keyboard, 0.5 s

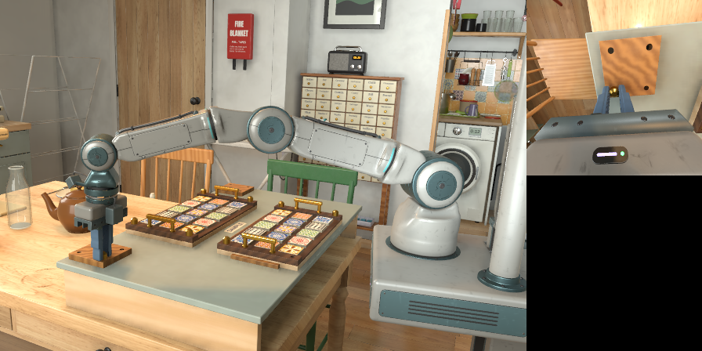R -336 417 971, -4 100 2, 41 0 91, 16. Base. Camera 556, 1 23 97, 100 -4 0

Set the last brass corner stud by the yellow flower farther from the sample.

> d8 r21 w1 x9
